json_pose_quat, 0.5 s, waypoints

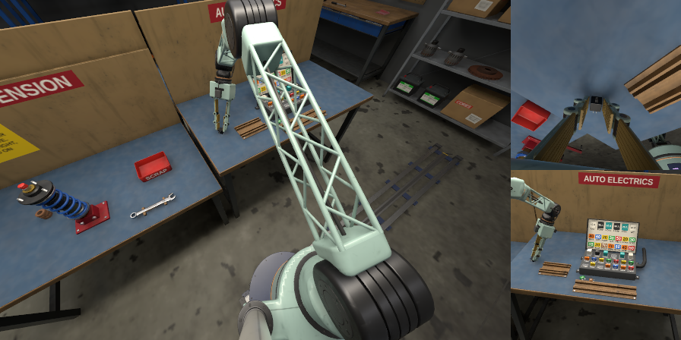R 873 335 886, -41 18 -90, -42 -91 1, 36. Base. Camera 52 203 1585, 57 -5 -82, -9 -100 0
{"arm": {"position": [0.873, 0.335, 0.886], "rotation": [0.045, -0.951, 0.208, 0.223], "gripper": 0.036}, "base": [0.000, 0.000, 0.000]}

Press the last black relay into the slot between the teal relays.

{"arm": {"position": [0.876, 0.334, 0.882], "rotation": [0.081, -0.904, 0.193, 0.372]}}
